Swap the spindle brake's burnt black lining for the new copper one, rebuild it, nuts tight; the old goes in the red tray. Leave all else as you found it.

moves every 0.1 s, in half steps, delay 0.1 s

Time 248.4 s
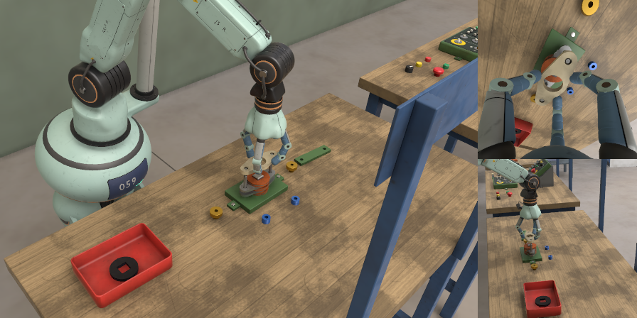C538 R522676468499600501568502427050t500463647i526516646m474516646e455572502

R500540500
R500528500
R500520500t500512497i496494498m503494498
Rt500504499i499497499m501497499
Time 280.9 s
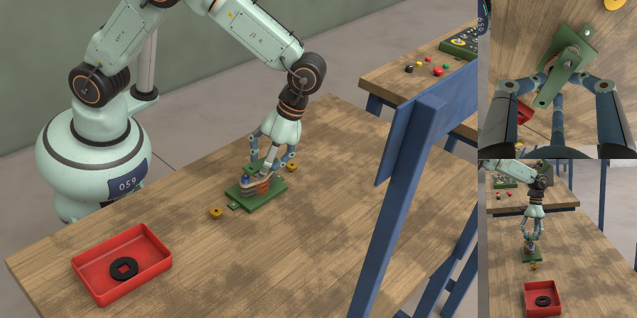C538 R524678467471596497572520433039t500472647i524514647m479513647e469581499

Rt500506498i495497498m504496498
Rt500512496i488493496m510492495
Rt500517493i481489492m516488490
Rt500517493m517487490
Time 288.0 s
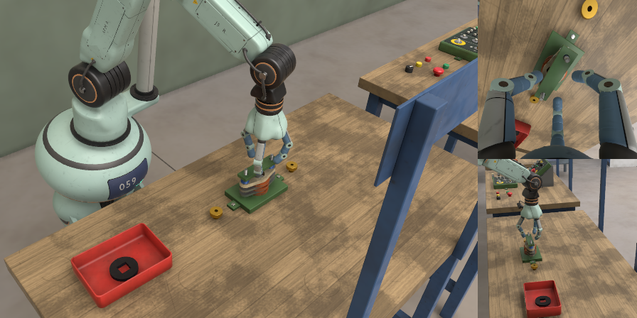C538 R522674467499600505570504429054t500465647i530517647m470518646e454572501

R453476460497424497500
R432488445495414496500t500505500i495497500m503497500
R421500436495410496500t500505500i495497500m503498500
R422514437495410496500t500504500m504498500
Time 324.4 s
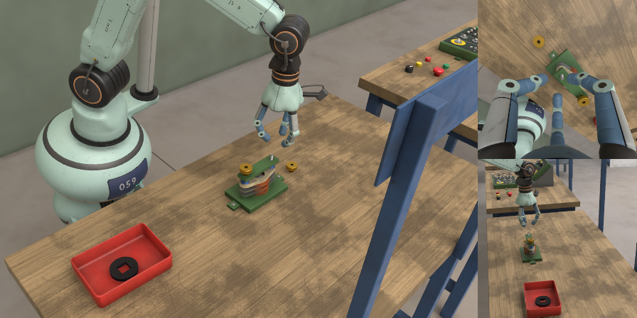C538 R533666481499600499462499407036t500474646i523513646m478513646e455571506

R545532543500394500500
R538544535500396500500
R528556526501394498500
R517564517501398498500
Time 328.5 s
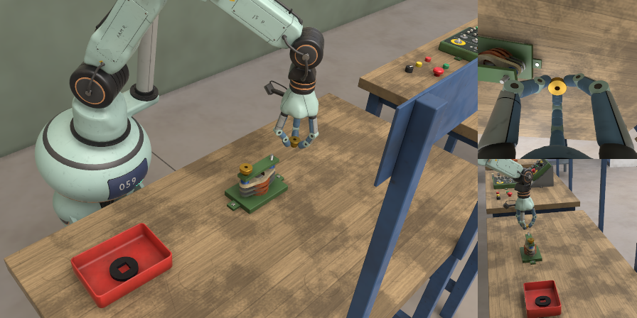C538 R544675492501600500588499547024t500480646i517510646m483510646e467577507

R491444492500392500500
R484460484499390502500
R477480478497392500500
R466492469498392499500
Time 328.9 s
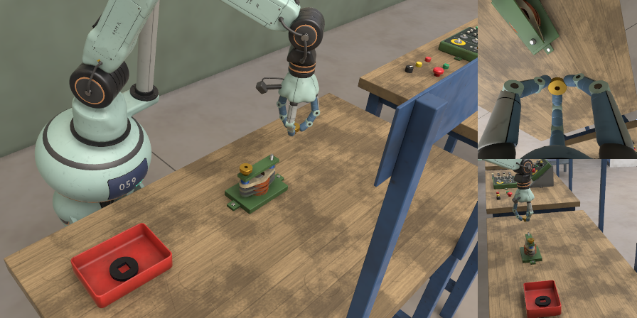C538 R542665489500600500526500597024t500480646i517510646m483510646e462574507

R457498461498392499500
R455502457498392499500
R458508459497396500500
R466518469499412502500
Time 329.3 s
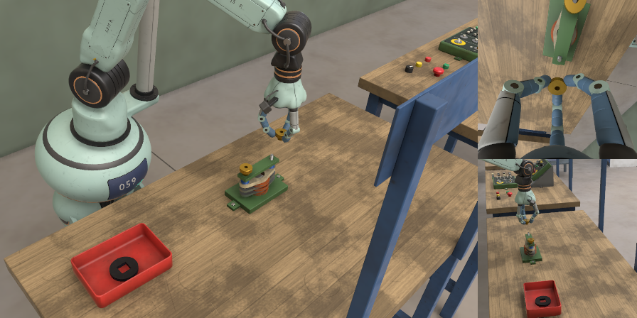C538 R533665481501600500447500585024t500480646i517510646m483510646e455571506

R477528481499436502500
R489526488500464500500
R497520497500488500500
R500510500
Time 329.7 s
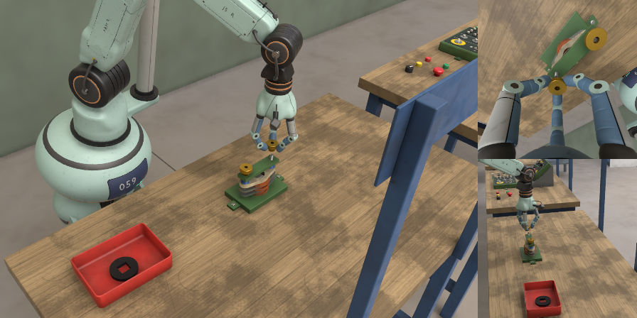C538 R528670477500600501418500558024t500480646i517510646m483510646e454571505

hold
R500500500
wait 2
R500504500
R503508500
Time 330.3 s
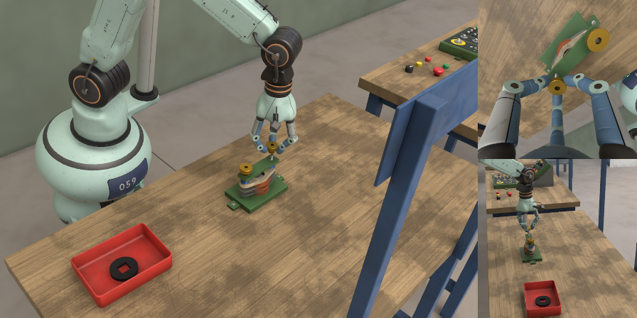C538 R528671477500600500418500558024t500480646i517510646m483510646e454571505

R503510500
R501510498
R501510498
R500510500
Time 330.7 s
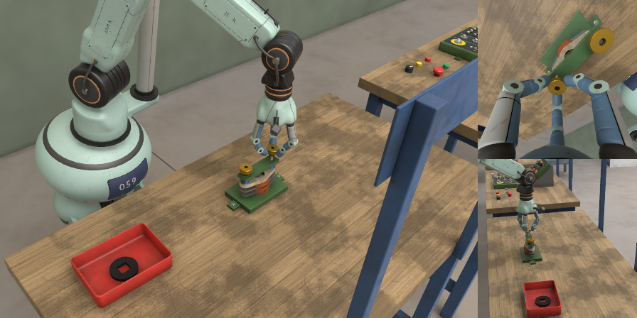C538 R529673477500600500418500558024t500480646i517510646m483510646e455572504

R500510500
R500510500
hold
R500500500i488492495
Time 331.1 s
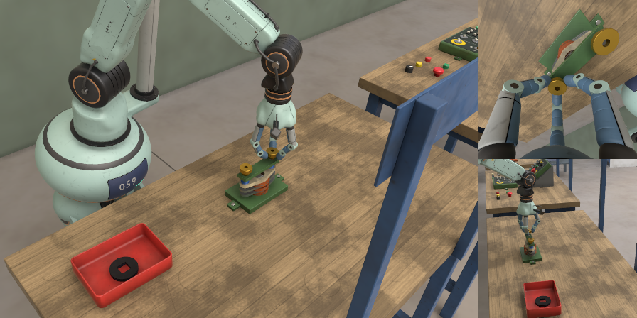C538 R529675477500600500418500558024t500480646i517510646m483510646e456572504

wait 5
R500500500500502500500
R500500500500514500500
R500502500500534500500
R500502500500564500500
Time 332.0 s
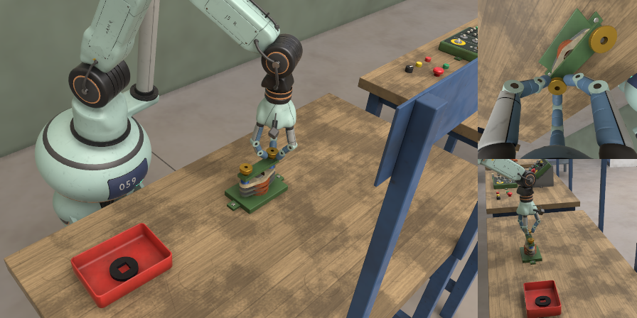C538 R529675477500600500423500564024t500480646i518509646m483510646e456572504

R500502500500592500500i487493494m512491494
R500502500500604500500
R500502500500608500500
R500502500500606500500
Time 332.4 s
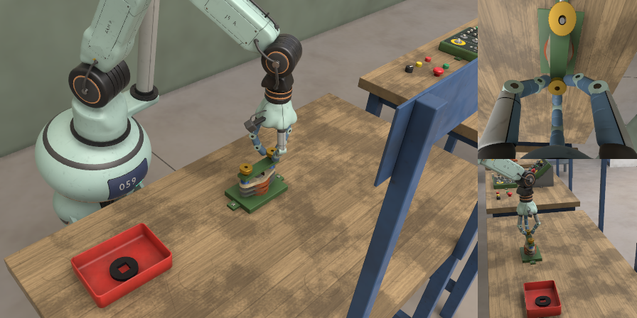C538 R529675477500600499482501598024t500480646i518510646m483509646e456572504

R500502500502606501500
R500502500503606500500
R500502500501608498500
R500500500500606500500
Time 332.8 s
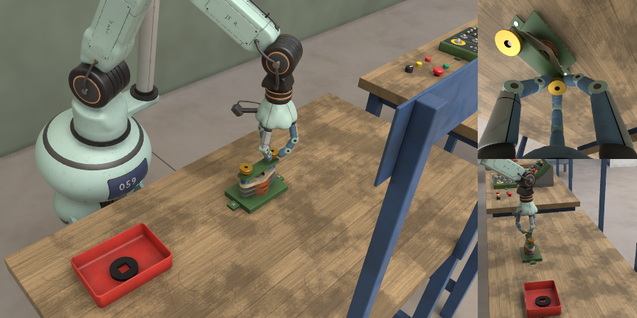C538 R529675477500600500558500582024t500480646i517510646m483509646e456572504

R500502500500608500500
R500502500500608500500
R499500502501608498500
R499502502503608500500
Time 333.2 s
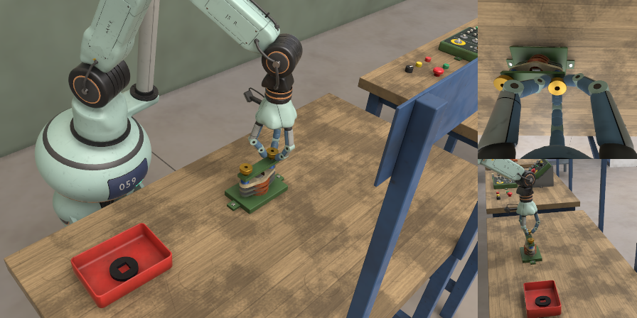C538 R529675477500600499599500514024t500480646i517510646m483509646e456572504

R500502500503608500500
R500502500500608500500
R499502502500608500500
R499502502500606500500
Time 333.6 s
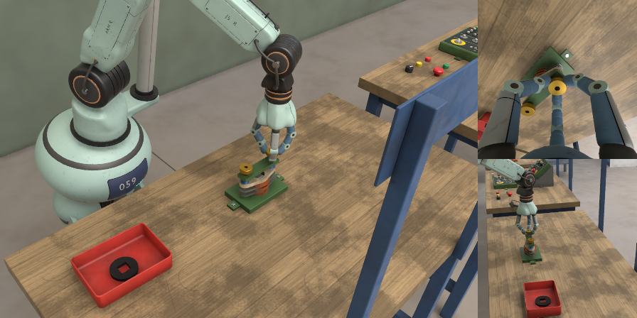C538 R529675477500600499578499438024t500480646i517510646m483509646e456572504

R500502500502606501500
R500502500503606500500
R499502502501608498500
R499502502500608500500
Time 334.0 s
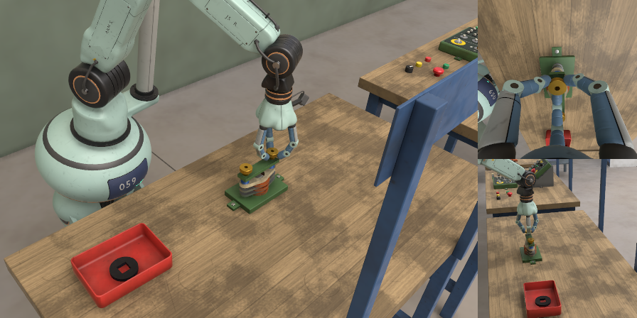C538 R529675477500600500509500400024t500480646i517510646m483509646e456572504

R502502501500606500500
R502502501500608500500
R500502500500608500500
R500502500501608498500
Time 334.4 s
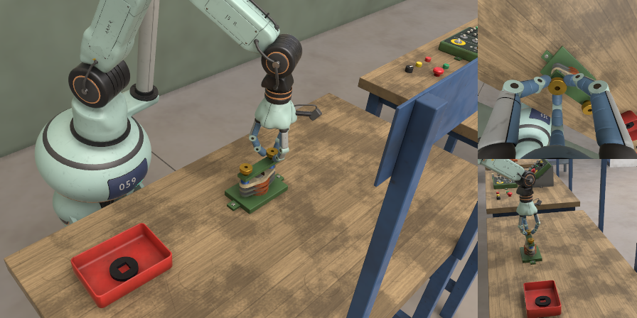C538 R529675477500600499434499425024t500480646i518510646m483509646e456572504

R500502500501606498500t500507497i490495495m509494495
R500502500502606501500t500502499i497498499m503498499
R502502501502592501500t500499500i501501500m499501500
R502502501500518500500t500497500i503502500m497502500
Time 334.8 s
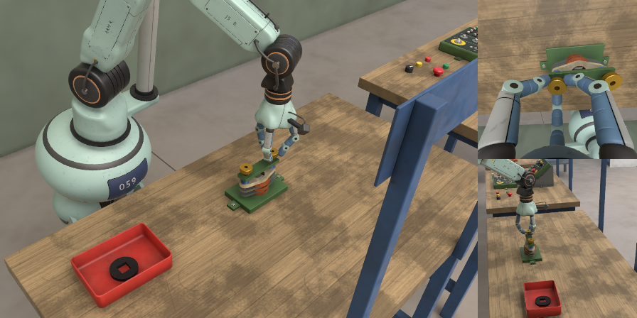C538 R529675477500600500400500494025t500479646i518510647m482510646e456572504

R500502500498436499500t500497500i503502500m497501500
R500500500498398499500
R500498500500390500500i502501500m497501500
R500500500500392500500
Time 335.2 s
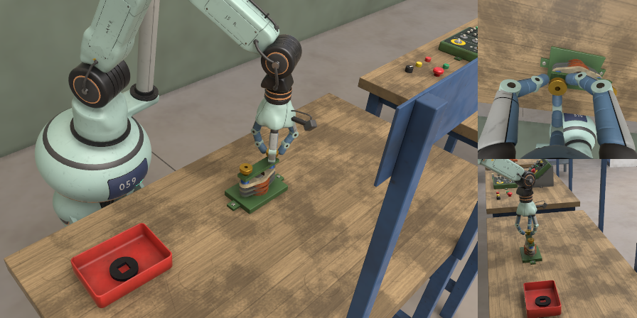C538 R529676477500600499413500451032t500476646i521512647m480511647e456572504

R500500500500390500500t500499500m499501500
R500500500499390502500
R500500500497392500500m500501500
R500500500500390500500
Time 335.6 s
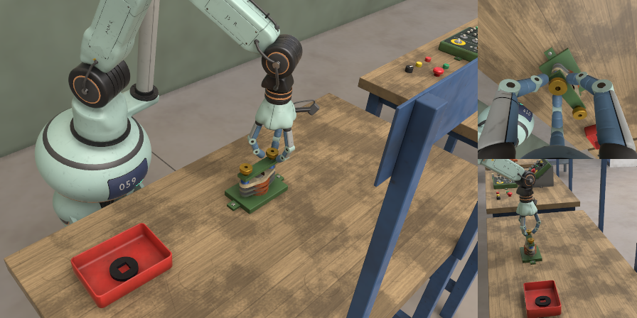C538 R529676477500600499477499403034t500475646i522512647m478512646e456572504

R500500500500390500500
R501500498500392500500
R500500500500392500500
R500500500500390500500
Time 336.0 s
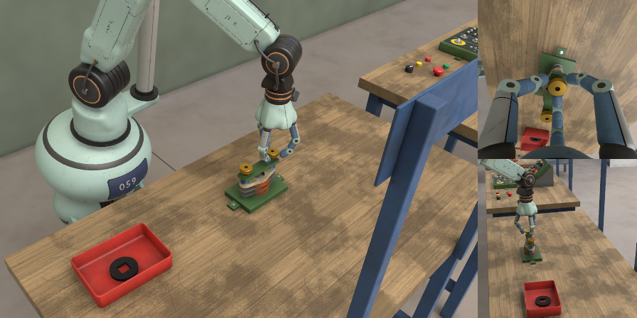C538 R529675477500600500556500417035t500475646i522512647m478513647e456572504

R500500500500390500500
R500500500499392502500
R500500500497392500500
R500500500498390499500
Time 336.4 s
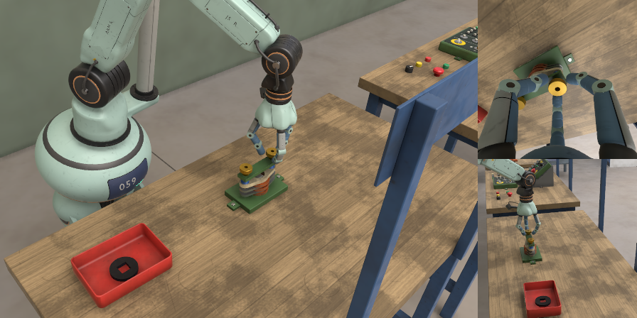C538 R529676477500600499599500484035t500475646i522512647m478513647e456572504

R500500500500388500500
R500500500499390502500
R500500500499392502500
R500500500500392500500
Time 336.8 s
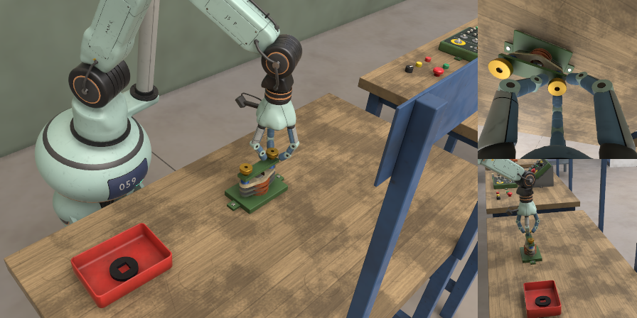C538 R529676477500600499578500563035t500475646i522512647m478513647e456572504

R500500500500390500500
R500500500500392500500
R500500500500392500500
R500500500498392499500
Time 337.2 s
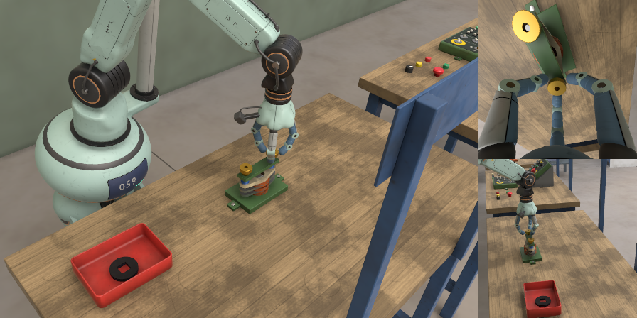C538 R529675477500600500507500600035t500475646i522512647m478513647e456572504

R500500500498390499500t500504501i495498500m504497500
R500500500499390502500
R500500500499398502500t500504500m504497500
R500500500500436500500t500501500i495497500m504498500
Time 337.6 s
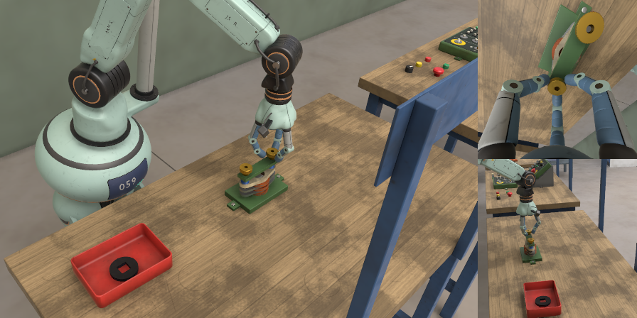C538 R529675477500600500432500573028t500478647i519511647m481511647e457572504

Rt500504499i497497499m503499499
Rt500508497i492494496m508496496
R500500500500500500500t500512495i487491493m513494493
Rt500512495i487491492m514493493
R500498500500508500500
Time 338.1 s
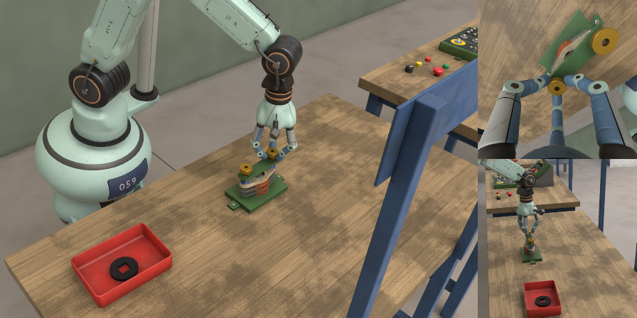C538 R529676477500600500419500559025t500479647i517511647m483510646e456572504

R500498500500546500500
R500498500500586500500
R500498500500606500500m512493494
R500498500501608498500
